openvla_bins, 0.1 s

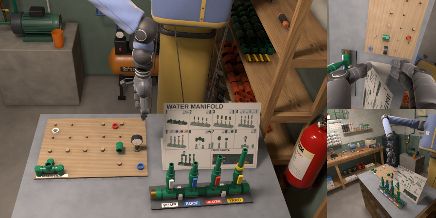R -86 1 1459, -5 74 67, -17 -66 73, 50, tips 0 -37 177, 15 35 178, -15 35 178. Base. Camera 2092, 5 -73 -68

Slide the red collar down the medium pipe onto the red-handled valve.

115 120 139 129 121 121 83 128 128 128 128 128 128 128 128 128 128 128 128
